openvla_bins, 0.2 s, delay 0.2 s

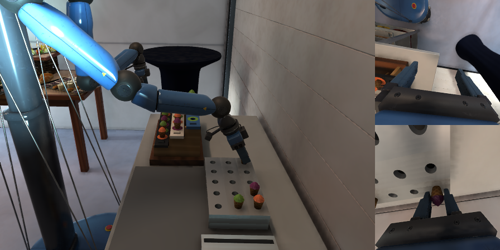R 213 118 1014, 46 80 38, 1 -43 90, 33. L -238 -194 1517, 13 89 44, 1 -44 90, 94. Base. Camera 638, 1 -90 -44

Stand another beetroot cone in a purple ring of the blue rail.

129 113 121 128 128 128 81 128 128 128 128 128 128 255 128 128 128
